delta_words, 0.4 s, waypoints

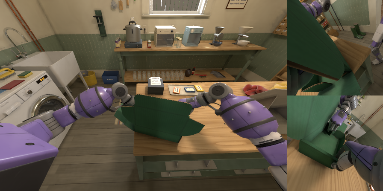R 207 445 319, -2 100 1, -95 -2 32, 0, tips 16 40 124, 16 62 124, 7 45 63, -12 63 103. L -13 465 287, 0 100 0, -95 0 30, 0, tips 12 -38 124, 18 -48 124, 6 -45 63, -10 -43 56. Base. Head 20 42. Camera 1379, 0 67 74, 100 0 0

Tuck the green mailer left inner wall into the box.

R down 3 tipaway 0t504522490i503488496m500500501r502505498 L left 1 down 8 away 1 tipaway 0 open 1t509470486i504525485m500500500r500500500 E500500
